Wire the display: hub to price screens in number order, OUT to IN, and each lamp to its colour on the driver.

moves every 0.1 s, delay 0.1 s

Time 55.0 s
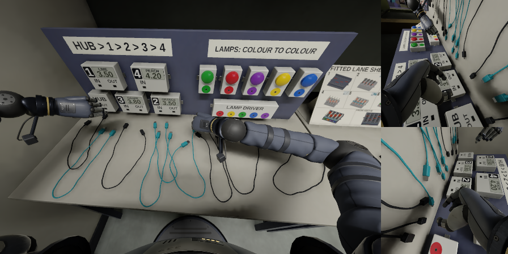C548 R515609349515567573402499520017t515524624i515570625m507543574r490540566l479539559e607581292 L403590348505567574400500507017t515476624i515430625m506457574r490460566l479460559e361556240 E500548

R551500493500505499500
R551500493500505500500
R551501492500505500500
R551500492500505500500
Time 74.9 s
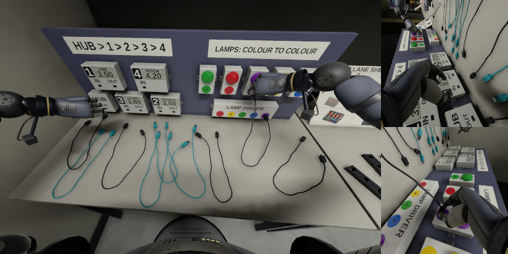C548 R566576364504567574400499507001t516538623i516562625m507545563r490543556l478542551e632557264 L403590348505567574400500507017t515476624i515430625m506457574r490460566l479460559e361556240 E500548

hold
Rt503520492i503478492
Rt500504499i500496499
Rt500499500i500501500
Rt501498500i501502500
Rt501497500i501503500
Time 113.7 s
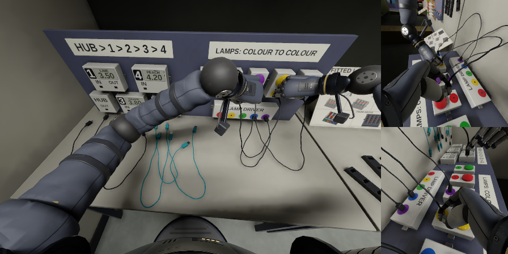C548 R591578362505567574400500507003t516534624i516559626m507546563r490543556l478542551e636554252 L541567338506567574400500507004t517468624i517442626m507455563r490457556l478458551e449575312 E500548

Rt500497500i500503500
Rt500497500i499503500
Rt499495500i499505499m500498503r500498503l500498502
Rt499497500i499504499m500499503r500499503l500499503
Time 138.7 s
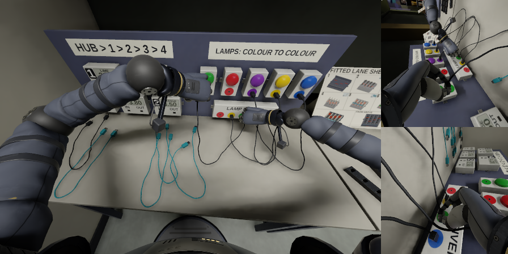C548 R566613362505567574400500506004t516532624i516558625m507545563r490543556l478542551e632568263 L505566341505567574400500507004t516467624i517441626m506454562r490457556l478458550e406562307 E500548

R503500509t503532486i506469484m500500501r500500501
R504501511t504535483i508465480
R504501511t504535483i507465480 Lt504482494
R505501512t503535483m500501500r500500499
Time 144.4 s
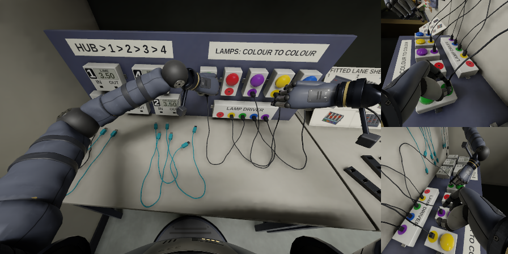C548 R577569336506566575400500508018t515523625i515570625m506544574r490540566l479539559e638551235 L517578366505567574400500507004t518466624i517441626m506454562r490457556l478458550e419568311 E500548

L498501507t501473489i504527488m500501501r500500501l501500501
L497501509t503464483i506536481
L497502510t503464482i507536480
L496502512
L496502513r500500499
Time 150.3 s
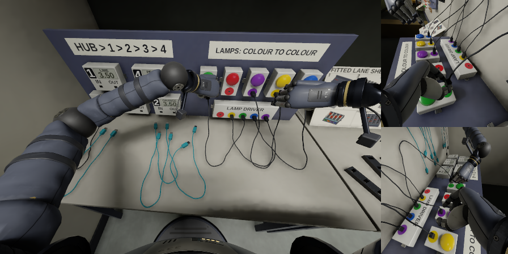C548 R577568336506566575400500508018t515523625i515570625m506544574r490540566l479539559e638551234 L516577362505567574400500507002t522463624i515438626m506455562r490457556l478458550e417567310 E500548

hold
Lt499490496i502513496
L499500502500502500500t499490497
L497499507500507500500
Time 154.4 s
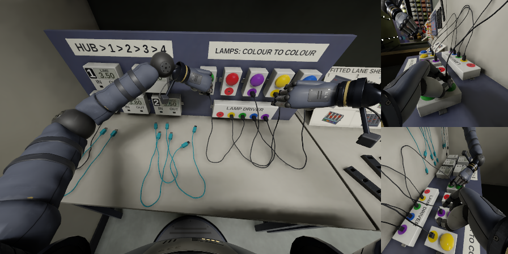C548 R577568336506566575400500508018t515523625i515570625m506544574r490540566l479539559e638551235 L515576370530564571408499540000t530454620i515435627m507455563r490457556l478458551e416568310 E500548

L500503500498485500500t487494498i504525492e499492501
L501502498498485500500t488492497i500522492
L502502498498487500500t491490496i498519493
L502501499499492500500t495488496i500516495
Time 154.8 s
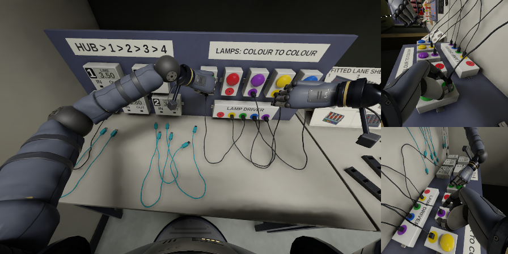C548 R577568336506566575400500508018t515523625i515570625m506544574r490540566l479539559e638551234 L516577368516566573402500521002t522463623i517438627m506455563r490457556l478458550e416566310 E500548

Lt497488496i502515496
L500500501500499500500t498489496i502514496
hold
L500500500t499489497i502514496
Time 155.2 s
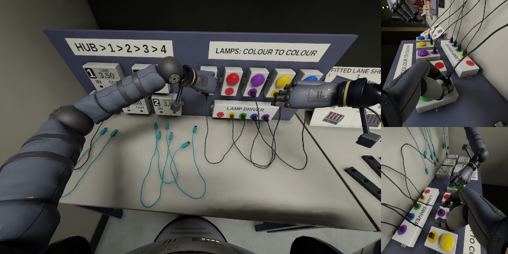C548 R577568336506566575400500508018t515523625i515570625m506544574r490540566l479539559e638551234 L516577368512567573401501516002t522463623i515437627m507455563r490457556l478458550e416565310 E500548

L499501495
L499501488i502513496
L498501479500499501500t499489496
L498503474
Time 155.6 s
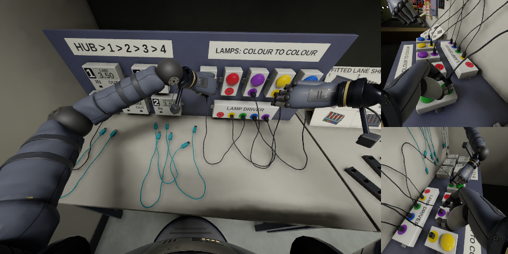C548 R577569336506566574400500508018t515523625i515570625m506544574r490540566l479539559e638551234 L515577364512567573401500515002t522463624i515437627m507455563r490457556l478458550e415566309 E500548

L502515476501498502500
L506529482501496503500
L510540490501495503500
L512547496501495503500
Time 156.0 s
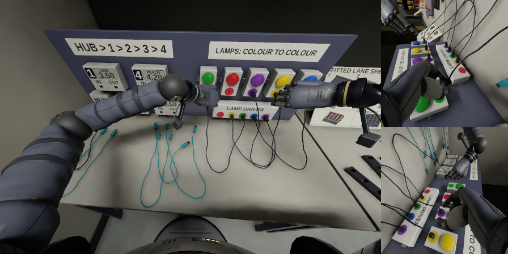C548 R577569336506566575400500508018t515523625i515570625m506544574r490540566l479539559e638551234 L516586355506566575401497511002t522463624i515437627m507455563r490457556l478458550e414569309 E500548

L512549499502495503500
L511549500502495503500
L509546501502495503500
L508541501502496503500
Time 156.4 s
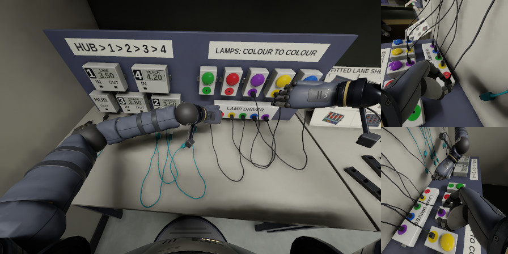C548 R577569336506566575400500508018t515523625i515570625m506544574r490540566l479539559e638551234 L521607355497565576400492503002t522463624i515437627m507455563r490457556l478458550e421581307 E500548

L506535500501497502500
L503529500e505513495
L501522500e502509496
L500515500t499492498i501510498e501507496
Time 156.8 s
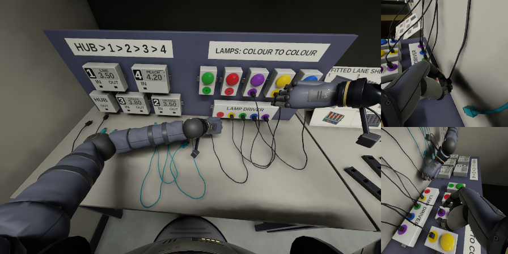C548 R577569336506566575400500508018t515523625i515570625m506544574r490540566l479539559e638551234 L523621356493564577401490499002t522463624i515437627m507455563r490457556l478458550e425590305 E500548

L500508499t499497499i500503499e501504498
Lt500501500i500499500e500501499
L500500500t500502500i500498500
Lt500503500i500497500
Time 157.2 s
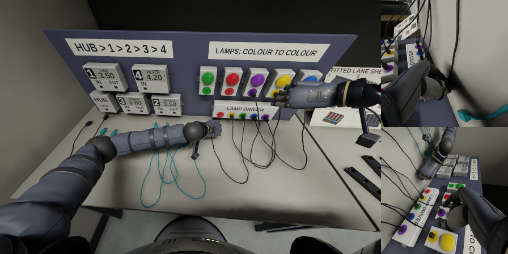C548 R577569336506566575400500508018t515523625i515570625m506544574r490540566l479539559e638551234 L523624355493563577401490499004t522464624i515435627m507455563r490457556l478458550e425592304 E500548

Lt500504500i500497499
Lt497510501i500493499m500502503r500502503l501502504
Lt495509501i500496499m500501504r500501503l501503504
Lt495507500m500501507r500502506l500501504
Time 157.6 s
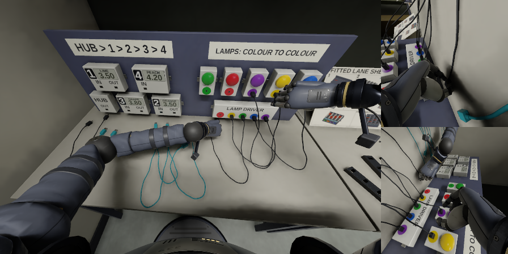C548 R577569336506566575400500508018t515523625i515570625m506544574r490540566l479539559e638551234 L523624355493564577401490499013t521471624i515430626m507456565r490458558l478459552e425592304 E500548

Lt496503500m500500506r500501503l500500502
Li500501500m500500506l500500502
Lm500501503r500500502
L499499500m500500502r500500503l501500502
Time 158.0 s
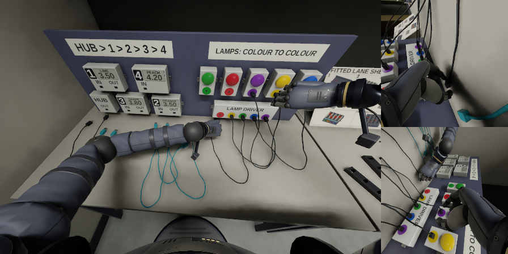C548 R577569336506566575400500508018t515523625i515570625m506544574r490540566l479539559e638551234 L523624355493564577401490499018t516476624i515429626m507456572r490459562l478460556e425592304 E500548

L500492499t499500500m500500502r500500502
L500484497r500500502l500500502
L500481493l500500502
L500483491
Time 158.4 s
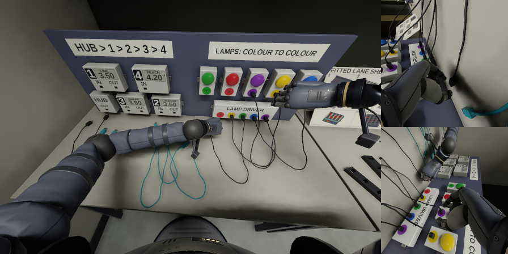C548 R577569336506566575400500508018t515523625i515570625m506544574r490540566l479539559e638551234 L523620355493563577401490499018t515476625i515430626m507457574r490459565l478460558e425590304 E500548

L500490494r500501501
hold
L500500500l500501501
hold
R498500500e500507503 L499499500
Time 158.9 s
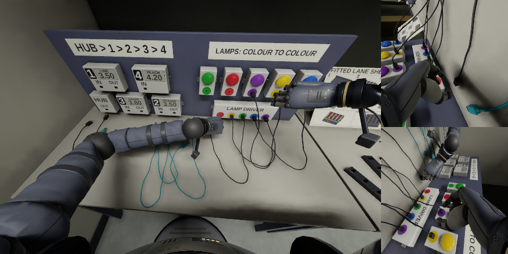C548 R577569336506566575400500508018t515523625i515570625m506544574r490540566l479539559e638551234 L523617352493564577401490499018t515476625i515430626m507457574r490460566l478461559e425589305 E500548

R492504502 L492495499
R483509504 L484489498
R470515507500501500500 L473481498500500499500
R461520509500503500500 L464477497499501498500
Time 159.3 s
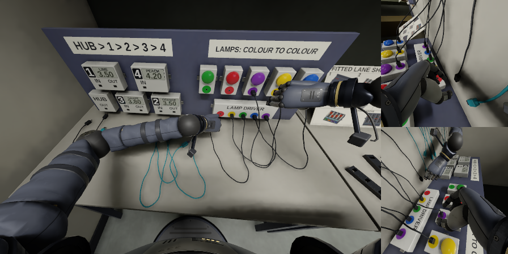C548 R572570337506566575400500508018t515523625i515570625m506544574r490540566l479539559e638552237 L519612352493563577401490500018t515476625i515430626m507457574r490460566l478461560e421587305 E500548

R455523510500504500500 L459474496
R452524510500505500500 L457472496499501498500
R453526510500505500500 L456471496499502498500
R455528510501505500500 L456471496
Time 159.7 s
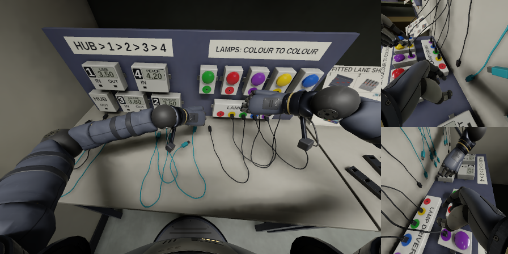C548 R553580341511567574401500514018t515523625i515570625m506544574r490540566l479539559e635559255 L501600350497564576400493501018t515476625i515430626m507457574r490460566l478461560e405580301 E500548

R457531510501506500500 L456471495499501499500
R459533510500506500500 L457471495499501498500
R462536509500505500500 L457471496499501498500
R464539509501505500500e470531529 L456471496499501498500
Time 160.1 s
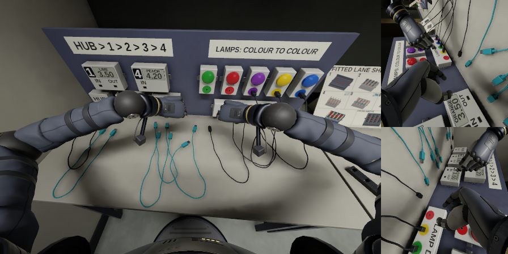C548 R535594346516567572402500522018t515523625i515570625m506544574r490540566l479539559e624571275 L482587348500565576400496504018t515476625i515430626m507457574r490460566l478461560e387571291 E500548

R467539508501504500500 L456471496499501498500
R472537508500503500500 L457471495499501499500
R482531506500502500500 L459473495499502499500
R491523505 L462475496
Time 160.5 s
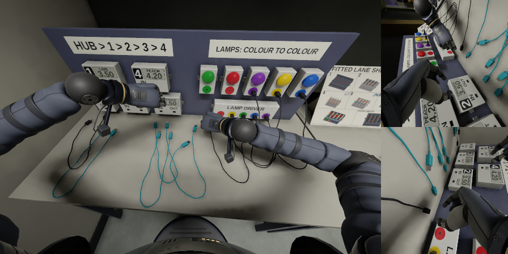C548 R522611349521567571404500528018t515523625i515570625m506544574r490540566l479539559e612584285 L464575346503566575400498505018t515476625i515430626m507457574r490460566l478461560e374562277 E500548

R497512502 L471480497499501499500
L480486498
L490493500499500499500
L497498500
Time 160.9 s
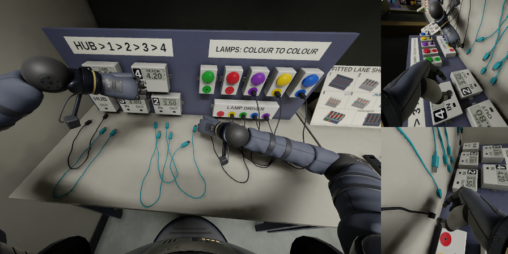C548 R520615350521567572404500528018t515523625i515570625m506544574r490540566l479539559e609588285 L452567345505566575400499507018t515476625i515430626m507457574r490460566l478461560e368558267 E500548

hold
hold
R503502502500495500500 L500500500
R506504504500489500500
R508506505500485500500
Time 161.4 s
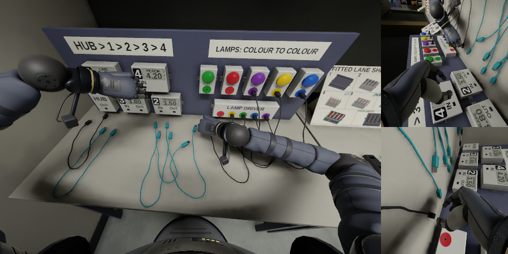C548 R520615350519567572403500525018t515523625i515570625m506544574r490540566l479539559e610588285 L452567345505567574400500507018t515476625i515430626m507457574r490460566l478461560e367558266 E500548

R508507504500484500500
R508508504500485500500
R506509505500487501500t500505500i500496500
R505511504500492501500t500506500i500495500
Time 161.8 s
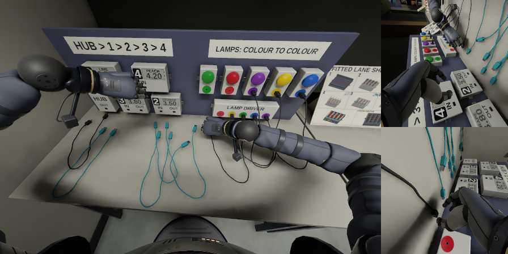C548 R523619352503566575400501503018t515523625i515570625m506544574r490540566l479539559e616581281 L452567345505567574400500507018t515476625i515430626m507457574r490460566l478461560e367558266 E500548

R503512502i500495500
R501508501t500505500i500495500
R500503500t500504500i500495500
Rt499504500i500494500
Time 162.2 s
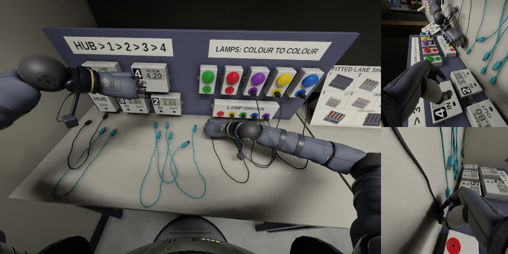C548 R524623354497566575400500496009t515530625i515564626m506544574r490540566l479539559e618579281 L452567345505567574400500507018t515476625i515430626m507457574r490460566l478461560e367558266 E500548

Rt500505500i501494500
Rt500502499i500498499
Rt501506498i501494498m500500499r500500499
R500499500t501510496i501490496m500500497r500500497l500500498
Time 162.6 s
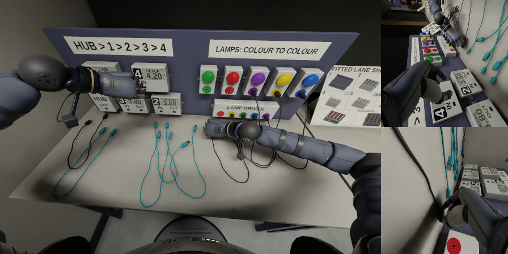C548 R524623354497566575400500496005t515532625i516561626m506544574r490540566l479539559e618580281 L452567345505567574400500507018t515476625i515430626m507457574r490460566l478461560e367558266 E500548

R500491500t502516495i503485495
R499481500t502517495i503483494m500500497r500500497l501500497
R496469501500501500500t502517495m500500497r500500497
R494460502500503500500m500500497l501501498
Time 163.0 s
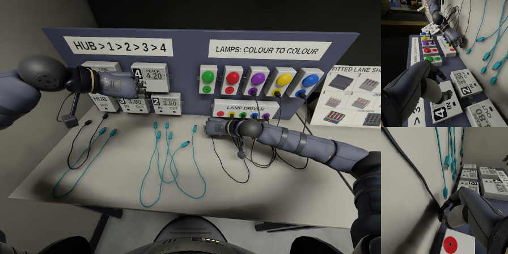C548 R524619354497566575400500496003t515534624i516560625m506544571r490540563l479540557e618578281 L452567345505567574400500507018t515476625i515430626m507457574r490460566l478461560e367558266 E500548

R491452502500504500500m500500497r500500497l500500498
R489450502500504500500m500500497l500500498
R489449503500504500500m500500497r500501497l500500498
R489450505500504500500e488476519
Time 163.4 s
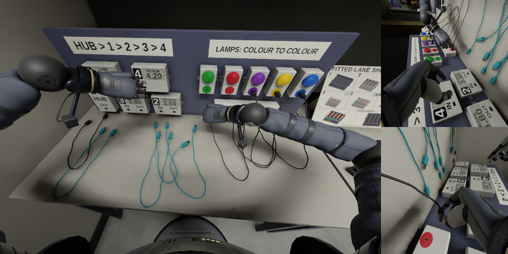C548 R521600354500566575400500501003t515534624i516560625m506544568r490540560l479540554e616571286 L452567345505567574400500507018t515476625i515430626m507457574r490460566l478461560e367558266 E500548

R490453508500504500500m500500497r500501498l500501498 Le499497499
R491458511500503500500
R495471514500502500500
R498485515m500501498r499501499l500501499
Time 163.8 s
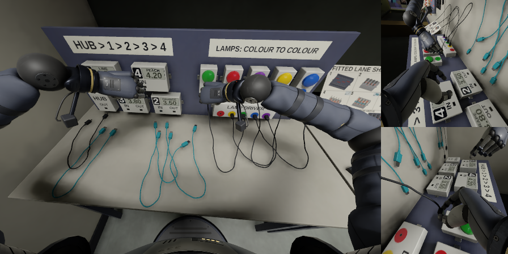C548 R517579358504567575400500506003t515534624i516560626m506544564r490541557l478541552e611561294 L452566345505567574400500507018t515476625i515430626m507457574r490460566l478461560e367557266 E500548

R500494510
hold
Rr500502499
hold
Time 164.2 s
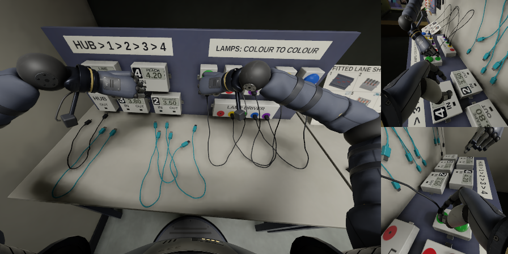C548 R516575362505567574400500507004t515534624i516560626m506545563r490542556l478542551e609559296 L452567345505567574400500507018t515476625i515430626m507457574r490460566l478461560e367557266 E500548

hold
hold
R500501501
hold
hold
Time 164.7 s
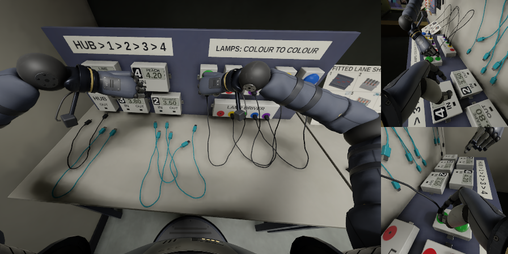C548 R516575362505566575400500507004t515534624i516560626m506545562r490543556l478542551e609560296 L452566345505567574400500507018t515476625i515430626m507457574r490460566l478461560e367557266 E500548

hold
R499500501
R499500503
R500500504
R501500505
R501500505
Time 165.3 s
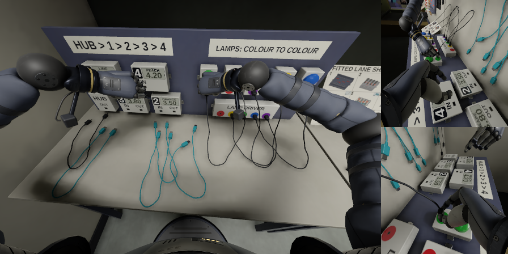C548 R516575363505566575400500507004t515534624i516560626m506545562r490543556l478542551e608560296 L452567345505567574400500507018t515476625i515430626m507457574r490460566l478461560e367557266 E500548

R501500505
R502500505
R502500505
R502501505500500500500
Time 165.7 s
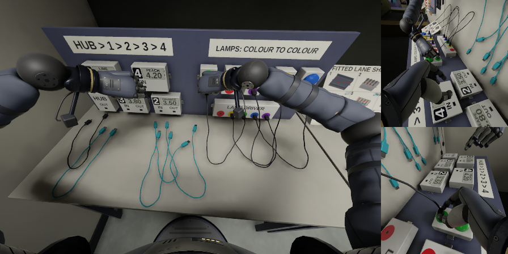C548 R516575365505567574400500507004t516534624i516560625m506545562r490543556l478542551e608560297 L452566345505567574400500507018t515476625i515430626m507457574r490460566l478461560e367557266 E500548

hold
hold
R502501504
Rt501520493i503480492m500500501
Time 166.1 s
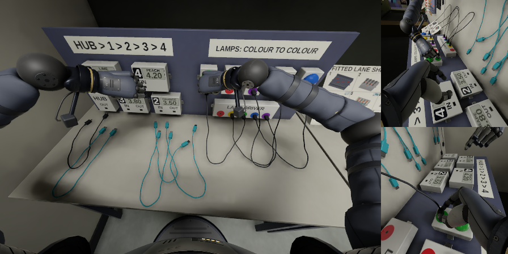C548 R516575366504567574400500506004t517534624i516560625m506545562r490543556l478542551e608560297 L452566345505567574400500507018t515476625i515430626m507457574r490460566l478461560e367557266 E500548

R503501506t503531485i506469484r500500501
R503501507t503535482i507466481
R503501508t503535482i507465480
R504502508t503534483r500500499
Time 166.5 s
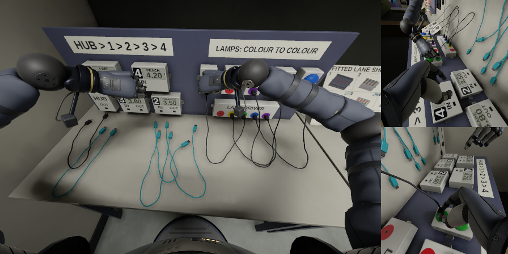C548 R516575366504567574400500506002t517535624i516560625m506545563r490543556l478542551e608560297 L452566345505567574400500507018t515476625i515430626m507457574r490460566l478461560e367557266 E500548

Rm500500499
hold
R503502507
hold
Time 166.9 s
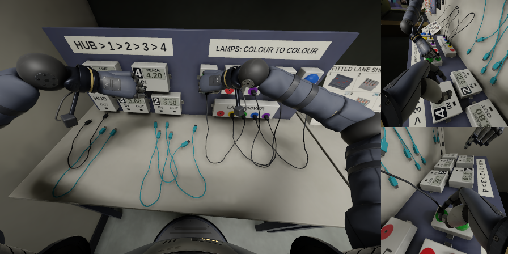C548 R517575367504567574400500506002t517535624i516560625m506545563r490543556l478542551e608560297 L452566345505567574400500507018t515476625i515430626m507457574r490460566l478461560e367557266 E500548

hold
R504503509
R505503511
R506503513
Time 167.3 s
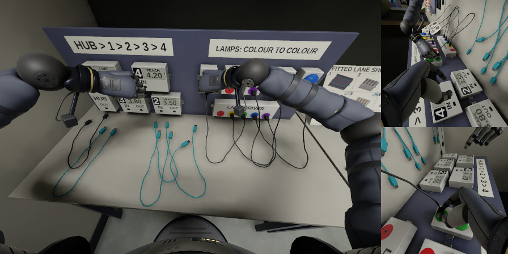C548 R517575367504567574400499506002t518535624i516560625m506545562r490543556l478542551e608560298 L452566345505567574400500507018t515476625i515430626m507457574r490460566l478461560e367557267 E500548

R507504515
R508505517
R509506518
R509505517
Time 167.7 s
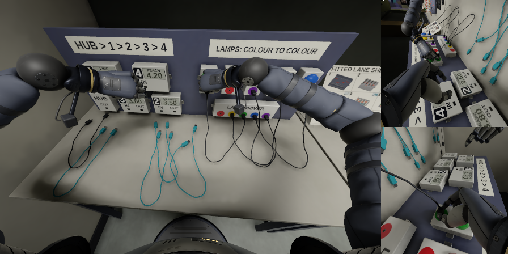C548 R517575369503567574400499505002t519535624i517559625m506545562r490543556l478542551e607560298 L452566345505566575400500507018t515476625i515430626m507457574r490460566l478461560e368557267 E500548

R510505519
hold
R510506519
hold
hold
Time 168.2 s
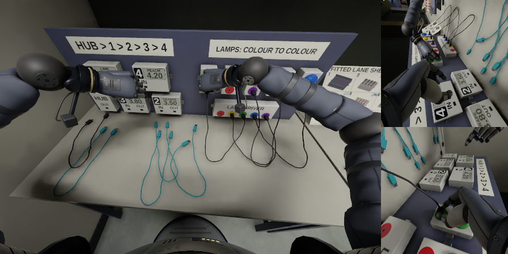C548 R517575370503567574400499505002t520535624i517560625m506545562r490543556l478542551e608560299 L452566345505566575400500507018t515476625i515430626m507457574r490460566l478461560e368557268 E500548

R507505512
R504504505
R501503499
R499502493
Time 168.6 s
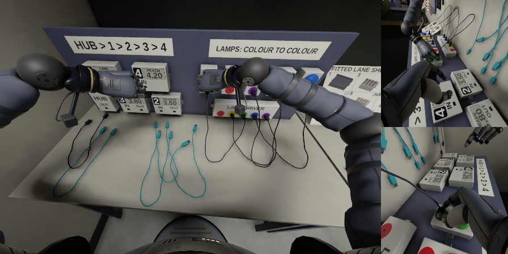C548 R517575368504567574400499506002t518535624i517560625m506545562r490543556l478542551e608560297 L452566345505567574400500507018t515476625i515430626m507457574r490460566l478461560e367557266 E500548

R499502494
Rt504535482
hold
hold
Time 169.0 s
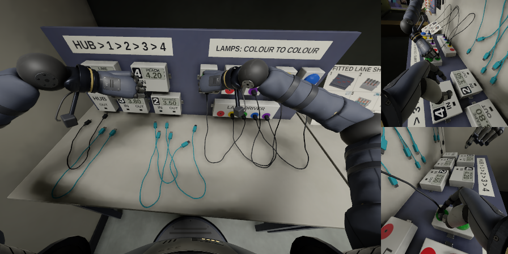C548 R517575366505566575400500507002t516535624i516560625m506545562r490543556l478542551e608560296 L452567345505567574400500507018t515476625i515430626m507457574r490460566l478461560e367557265 E500548

R500499499500500500500
hold
hold
hold
